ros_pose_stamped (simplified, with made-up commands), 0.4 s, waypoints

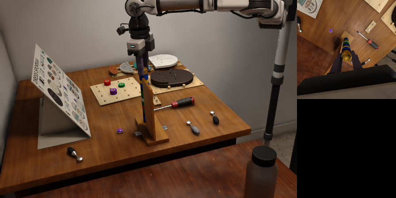R 766 250 232, -1 -1 -100, -42 -91 1, 28. Base. Camera 720 1257 659, 3 -88 -48, -100 0 -7
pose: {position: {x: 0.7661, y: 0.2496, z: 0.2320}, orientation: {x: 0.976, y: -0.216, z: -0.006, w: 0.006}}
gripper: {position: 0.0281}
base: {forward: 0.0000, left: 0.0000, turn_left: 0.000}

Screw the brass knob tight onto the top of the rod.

pose: {position: {x: 0.7661, y: 0.2490, z: 0.2320}, orientation: {x: 0.836, y: -0.548, z: -0.004, w: 0.007}}
gripper: {position: 0.0002}
base: {forward: -0.0003, left: 0.0000, turn_left: 0.000}
